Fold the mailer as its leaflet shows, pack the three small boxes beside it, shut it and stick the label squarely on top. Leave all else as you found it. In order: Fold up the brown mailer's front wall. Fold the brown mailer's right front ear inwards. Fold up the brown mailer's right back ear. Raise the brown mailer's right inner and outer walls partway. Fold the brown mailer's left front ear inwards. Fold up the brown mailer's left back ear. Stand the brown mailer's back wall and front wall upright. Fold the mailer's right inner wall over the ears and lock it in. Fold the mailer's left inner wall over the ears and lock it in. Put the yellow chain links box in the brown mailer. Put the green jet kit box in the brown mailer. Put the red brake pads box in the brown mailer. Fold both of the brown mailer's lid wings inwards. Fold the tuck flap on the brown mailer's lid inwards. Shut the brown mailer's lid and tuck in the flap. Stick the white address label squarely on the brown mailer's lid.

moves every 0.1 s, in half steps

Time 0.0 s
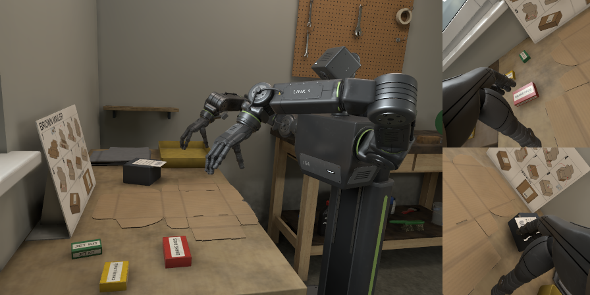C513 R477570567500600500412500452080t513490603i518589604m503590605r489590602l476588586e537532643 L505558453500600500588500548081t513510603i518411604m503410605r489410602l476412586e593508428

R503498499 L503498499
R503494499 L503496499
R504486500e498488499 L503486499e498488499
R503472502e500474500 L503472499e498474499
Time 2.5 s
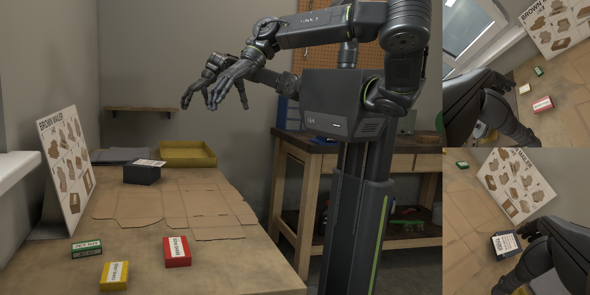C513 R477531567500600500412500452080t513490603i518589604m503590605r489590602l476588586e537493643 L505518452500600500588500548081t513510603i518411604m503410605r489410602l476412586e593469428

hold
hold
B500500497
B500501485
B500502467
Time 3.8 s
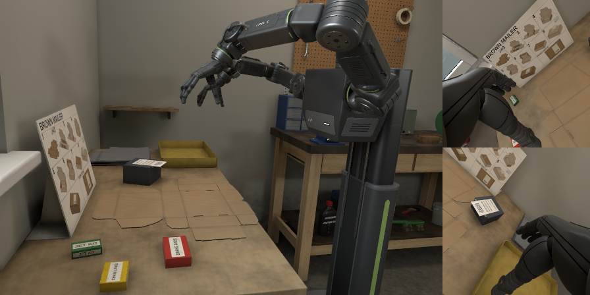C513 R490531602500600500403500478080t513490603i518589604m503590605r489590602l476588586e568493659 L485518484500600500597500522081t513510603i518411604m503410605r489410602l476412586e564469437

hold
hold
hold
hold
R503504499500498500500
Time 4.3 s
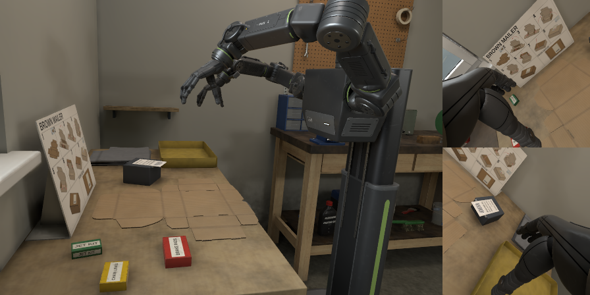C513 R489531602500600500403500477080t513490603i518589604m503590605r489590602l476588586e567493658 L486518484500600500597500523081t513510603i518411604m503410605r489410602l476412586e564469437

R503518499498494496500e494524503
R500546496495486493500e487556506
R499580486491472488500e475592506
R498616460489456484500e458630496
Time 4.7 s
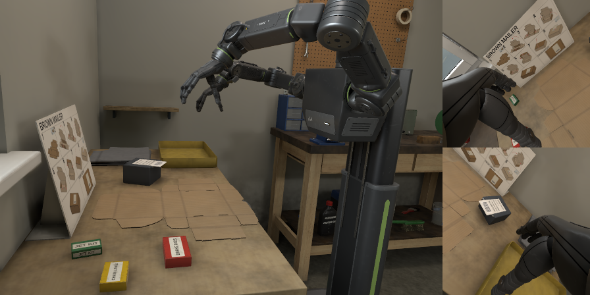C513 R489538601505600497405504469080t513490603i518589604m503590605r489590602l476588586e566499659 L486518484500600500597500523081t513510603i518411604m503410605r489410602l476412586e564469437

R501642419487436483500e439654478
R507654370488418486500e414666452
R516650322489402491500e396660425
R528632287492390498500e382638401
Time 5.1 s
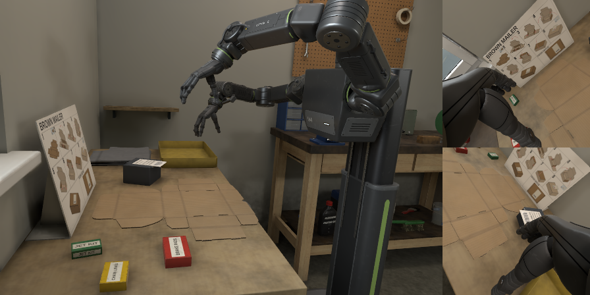C513 R490561582515599495426507433080t513490603i518589604m503590605r489590602l476588586e555522654 L485518484500600500597500523081t513510603i518411604m503410605r489410602l476412586e564469437

R540608278494388506500e382612385
R546580291497394512500e390580382
R548556327499410513500e411552395
R541534375499434513500e435530420
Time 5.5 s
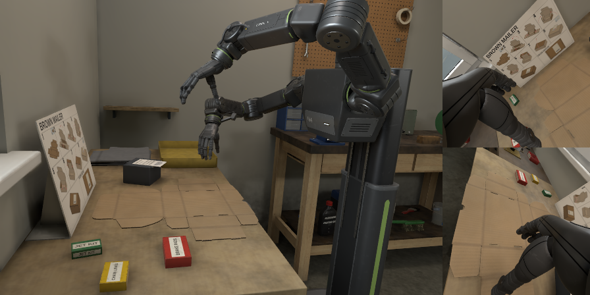C513 R496574552512599501472504404080t513490603i518589604m503590605r489590602l476588586e539537637 L485518484500600500597500523081t513510603i518411604m503410605r489410602l476412586e564469437

R527518426499460509500
hold
hold
hold
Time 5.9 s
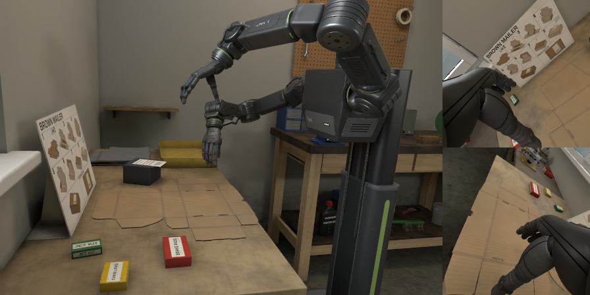C513 R498576545509600502484503401080t513490603i518589604m503590605r489590602l476588586e534539631 L486518484500600500597500523081t513510603i518411604m503410605r489410602l476412586e564469437

R503498499
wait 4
R504498500
hold
hold
hold
L513534494500524500500
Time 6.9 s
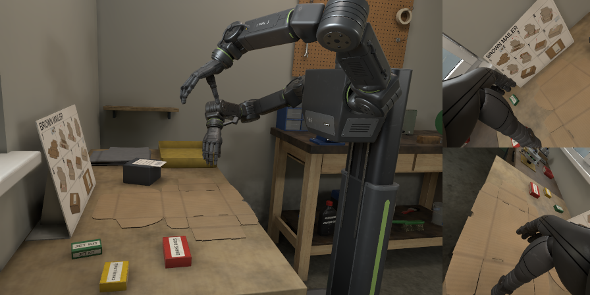C513 R499576545509600502484503401080t513490603i518589604m503590605r489590602l476588586e534539631 L486518484500600500597500523081t513510603i518411604m503410605r489410602l476412586e564469437

L520570489500546500500
L528606484502566501500e521570433
L530622480501576503500e523578433
L532630482501578503500e522582439
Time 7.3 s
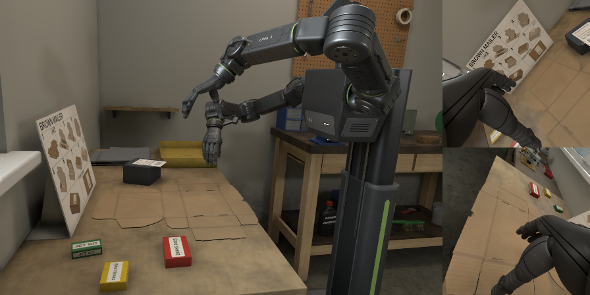C513 R499576545509600502484503401080t513490603i518589604m503590605r489590602l476588586e534539631 L488531482500600500600500495081t513510603i518411604m503410605r489410602l476412586e567477429

L532632484501580503500e519586448
R502498501 L530634485502578501500e513586459
L527634486502578501500e507586469
L524634486502578501500
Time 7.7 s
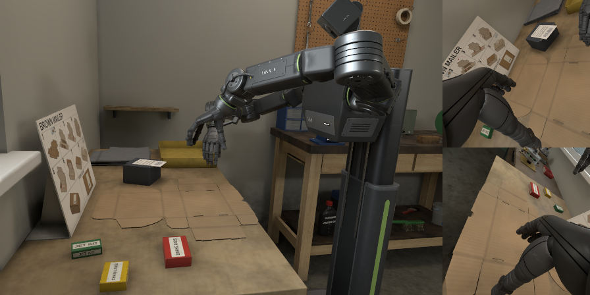C513 R499576545509600502484503401080t513490603i518589604m503590605r489590602l476588586e534539631 L493551480500600500589500455081t513510603i518411604m503410605r489410602l476412586e569490421

L523632488501576503500
L518612490502566504500
L513588494502552504500
L507554495501534503500
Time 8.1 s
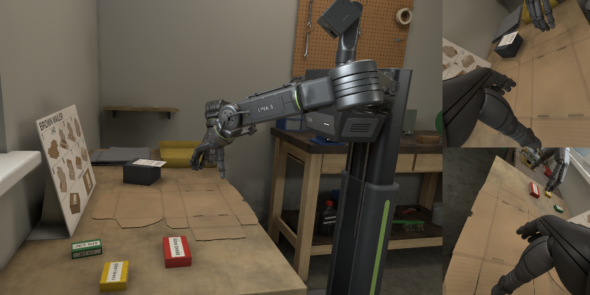C513 R499576545509600502484503401080t513490603i518589604m503590605r489590602l476588586e534539631 L495570478499600501567502426081t513510603i518411604m503410605r489410602l476412586e569503419

L505528499
hold
hold
hold
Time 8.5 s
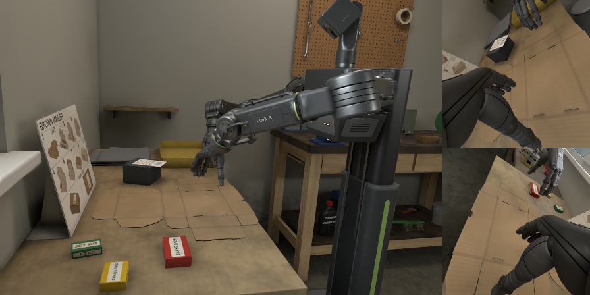C513 R499576545509600502484503401080t513490603i518589604m503590605r489590602l476588586e534539631 L496573478499600501561502421081t513510603i518411604m503410605r489410602l476412586e568506420

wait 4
L504498500
hold
hold
hold
R533512491500494493500r500499500l500499501 L479518532499484497500e463492527
R566526483502488485500t500508502i500496501m500498500r500497500l500498501 L455540564496468495500e425484560
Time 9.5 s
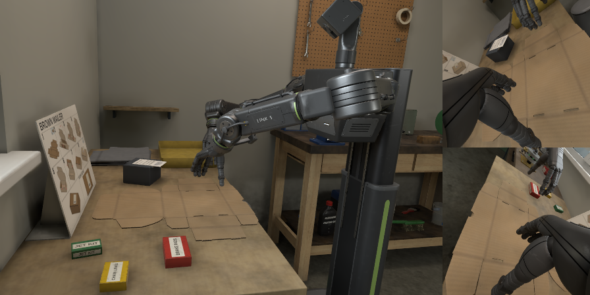C513 R499576545509600502484503401080t513490603i518589604m503590605r489590602l476588586e534539631 L496574478499600501562502421081t513510603i518411604m503410605r489410602l476412586e568506420

R593540476501482478500t500502501i500498501r500498500l500499501 L437562591494454494500e394482593
R601548474501480475500t500510503i500494502m500495501r500497500l500498501 L429574602494448494500e389498611
R605552471501480475500t500499500i500499500m500497500 L430586600494446494500
R604556468499480474500t500501500i500498500r500498500 L436592593493448496500
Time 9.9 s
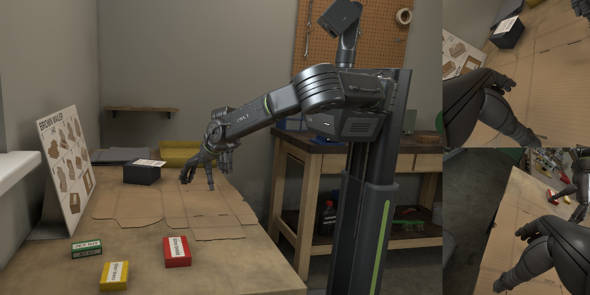C513 R512582542519598504493505400076t513496605i518585606m503586606r490586602l477585588e535543630 L487583490503600499577497436081t513510603i518411604m503410605r489410602l476412586e552505434

R601562466501480475500t500502501i500501500m500501500r500498500 L449586575495456497500
R591568468501480475500t500515502i500496501m500498500r500498500l500501500 L463574555496464500500
R573566474500482479500t500500499i500501499 L478558533497476498500
R552556479500486484500t500512501i500497501m500496500 L490548517498486496500
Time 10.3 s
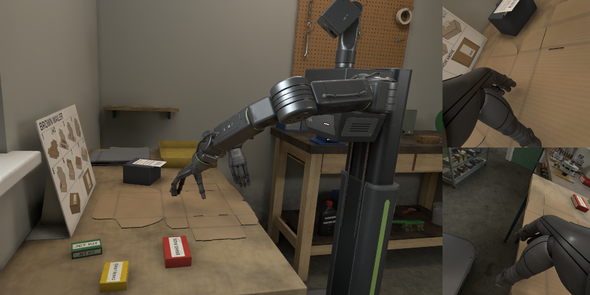C513 R528593537532594507505506400065t513504606i518580607m503584605r490584602l477583588e537550626 L479597501507600496590492457081t513510603i518411604m503410605r489410602l476412586e544513447

R530538488t501527498i500488501m500491500 L496542507496494495500
Rt500493499i500504498m500500499 L499538502497498494500
Rm500502500
L503518499498500496500
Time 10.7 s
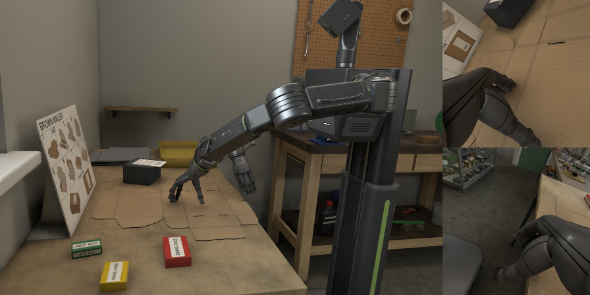C513 R532597535536593508509505401063t513504606i518580606m503581605r490584602l477584588e538552624 L478601502509600495591490459081t513510603i518411604m503411604r489410602l476412586e542517451

Rm500502500
hold
Lm500498502
hold
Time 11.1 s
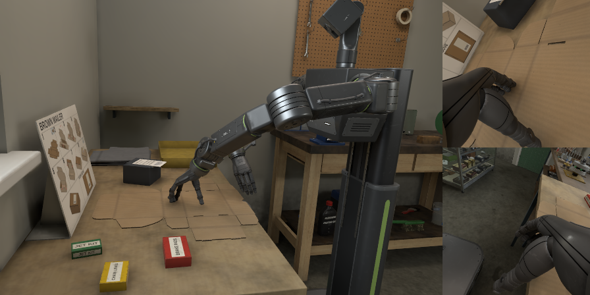C513 R532598535536593508509505401075t512496605i518583605m503583605r490584602l477584588e538552623 L477601502508600495591491459081t513510603i518411604m504413604r489410602l476412586e542517451

Lm499496502
hold
R498500499 Lm499495502
R497500498
Lm499494502
hold
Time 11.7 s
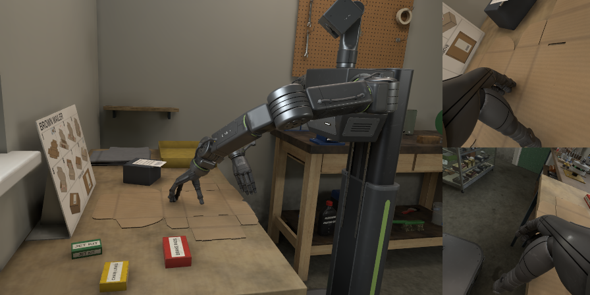C513 R532597535536593508509505401075t512496605i518583605m503583605r490584602l477584588e538552623 L477601502507600496591492459081t513510603i518411604m504413606r489410602l476412586e542517451

Lm499493501
hold
Lm499492500
hold
R498510499 Lm499491499
R497524498
R489530496 Lm499490499
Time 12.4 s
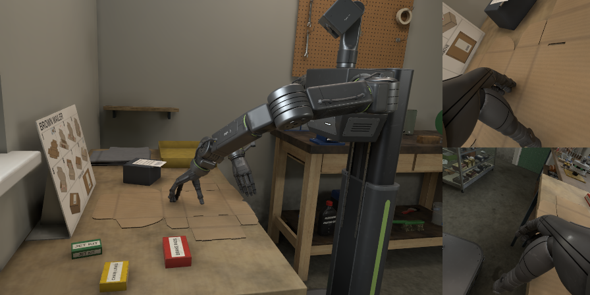C513 R532599535536593508509505401075t512496605i518583605m503583605r490584602l477584588e538553623 L477601502507600496591492459081t513510603i518411604m504412606r489410602l476412586e542517451

R478524494 Lm499490499
R477514496497500510500
R485508498493500531500 Lm499490499
R496504500490500549500 Lm499489499
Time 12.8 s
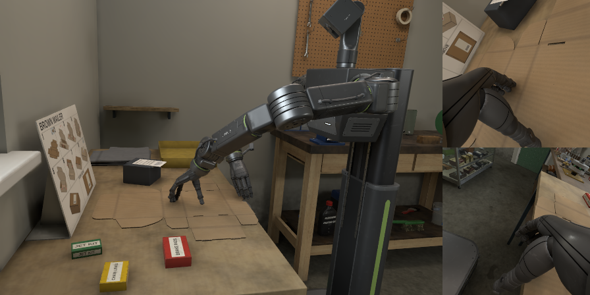C513 R529602534529595507509504401075t512496605i518583605m503583605r491583602l477584588e538554622 L477601502507600496591492459081t513510603i518411604m504411605r489410602l476412586e542517451

R503502502486500564500
R503498502486498568500 Lm499491499
R500498500487492569500r498500500
R495496501488484567500
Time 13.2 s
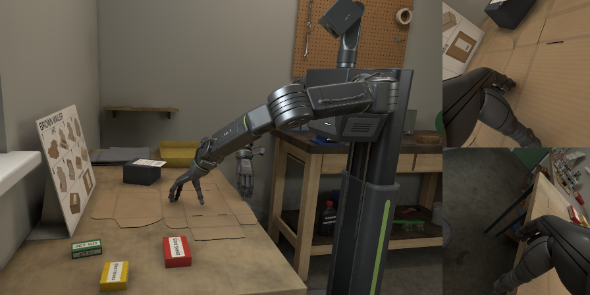C513 R528602534494600500510501400075t512496605i518583605m503583605r489583602l477584588e542553628 L477601502507600496591492459081t513510603i518411604m503408605r489410602l476412586e542517451

R492498502487474569500
R485500505483468569500 Lm499494500
R484502504478462568500
R481504505475460566500r501500500
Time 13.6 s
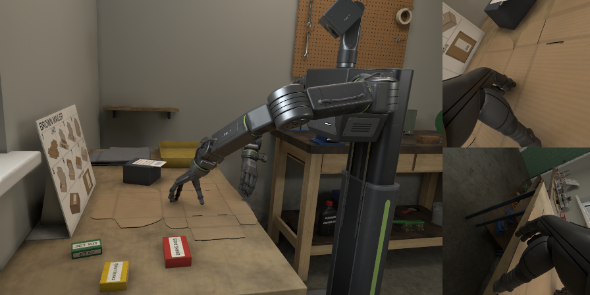C513 R525602534460591487526498404075t512496605i518583605m503583605r489583602l477584588e547553633 L477601502507600496591492459081t513510603i518411604m503409605r489410602l476412586e542517451

R479504504472460563500 Lm500495500
R479504504473462558500
R478504501473462549500
R479504500479468539500 L505518499499500497500m500495500
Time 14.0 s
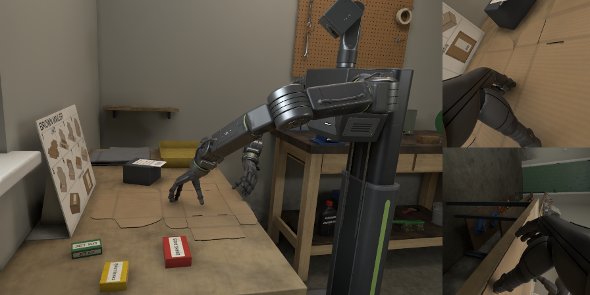C513 R522602534441574467544496410075t512496605i518583605m503583605r490583602l477584588e550550638 L477601502507600496591492459081t513510603i518411604m503409605r489410602l476412586e542517451

R479504500490478524500 L506522497505500507500m500496500
R484500500504488514500 L509524496509500517500
R488496500515494506500 L512524495515500522500
R492494498518498506500 L512522495514500520500
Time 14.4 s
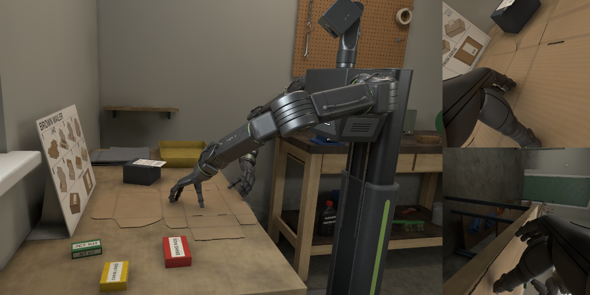C513 R519602534437567461554501416075t512496605i518583605m503583605r490583602l477584588e547547638 L477603502496600501591504459081t512511603i518411604m503407605r489410602l476412586e545521447

R497494498514498504500 Lm499497501
Lm500503501
R501498498504500500500 Lm500505500
R501500498 Lt503499501
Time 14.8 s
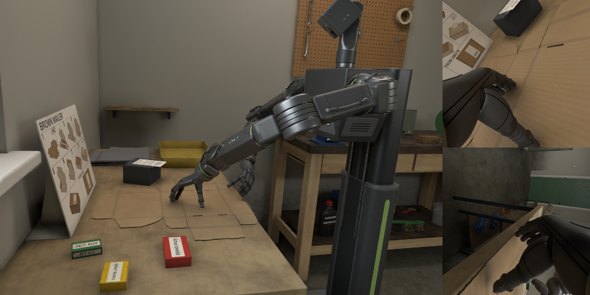C513 R518601534436568463554505416075t512496605i518583605m503583605r490583602l477584588e546547638 L478603503495600503591506459081t510511603i518411604m503409605r489410602l476412586e546522445

Lt504499501
hold
R514500499499500502500 Lt504499501
R536500502498498503500
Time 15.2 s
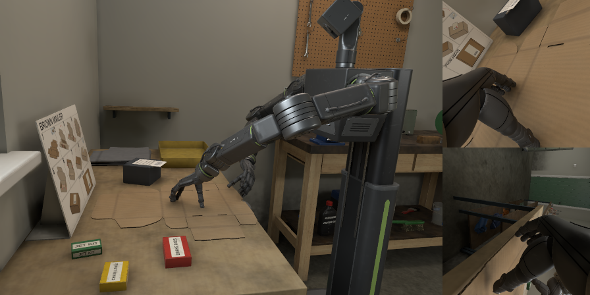C513 R519601534436568464554506416075t512496605i518583605m503583605r490583602l477584588e546547638 L478603502495600503591505459081t511510603i518411604m503410605r489410602l476412586e546522445

R556508500497498505500 Lt505500500
R565522496497496510500
R555534493497498510500
R535542492497498510500
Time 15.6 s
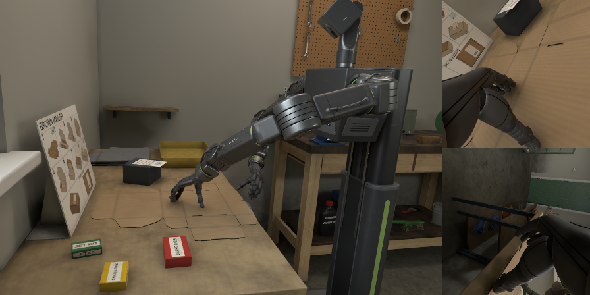C513 R527604534434565462555506417075t512496605i518583605m503583605r490583602l477584588e553551639 L478603502495600503591506459081t511510603i518411604m503410605r489410602l476412586e546522445

R511538493 Lt505500500
R492526493498500503500 Lt506500500
R485510494 Lt507501500
R487496495 Lt506500500
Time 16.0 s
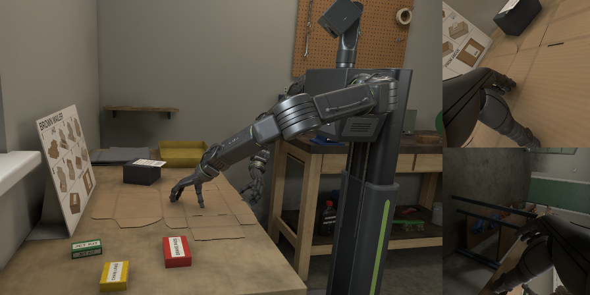C513 R527608533433563461555506416074t514496605i518583605m503583605r490583602l477584588e555554638 L478603502495600503591506459081t512510603i518411604m503410605r489410602l476412586e546522445

R490488497 Lt506500500
R493484496 Lt507500500
R492480498t495499499 Lt508501500
R490478497503498499500t493498498 Lt507500500
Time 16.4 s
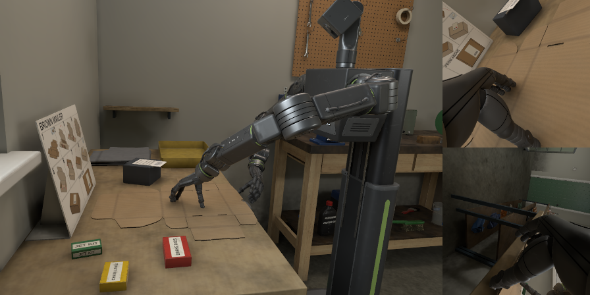C513 R527606533433563461554506416073t519498605i518583605m503583605r490583602l477584588e554553638 L478603502495600502591505459081t512511603i518411604m503410605r489410602l476412586e546522445

R489476496506498497500t491497498 Lt508500500
R485476494509498496500t489496498 Lt507500500
R481476496514498496500t487495499 Lt505500500
R477478500515498497500t486495499 Lt504499500
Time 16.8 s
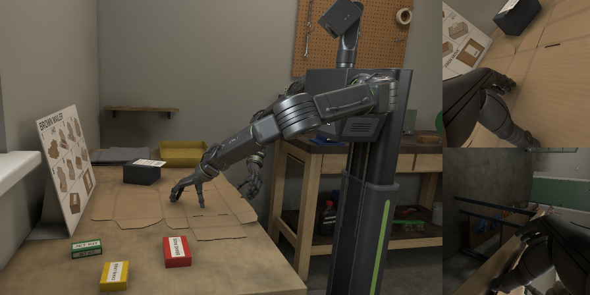C513 R525603533434566464554509417076t517495604i518583605m503583605r490583602l477584588e551551637 L478603502495600502591505459081t511511602i518411604m503410605r489410602l476412586e546522445

R480480502514498499500t487498499
Rt487499498 Lt503498501
Lt505498501
R497494498504498500500t488500498
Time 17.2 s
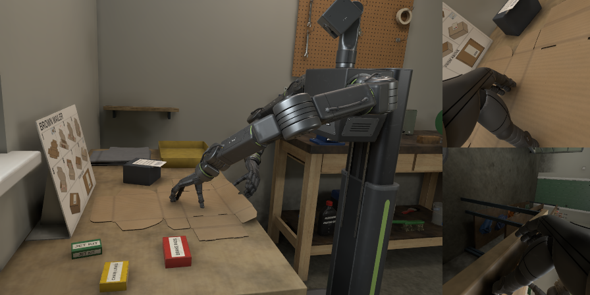C513 R523601534435568467554512417076t512494604i518583605m503583605r490583602l477584588e548549637 L478603502495600502591505459081t510511602i518411604m503410605r489410602l476412586e546522445

Rt489500499
hold
Rt491501499
Lt506498501
Rt492502499 L504518498503500506500
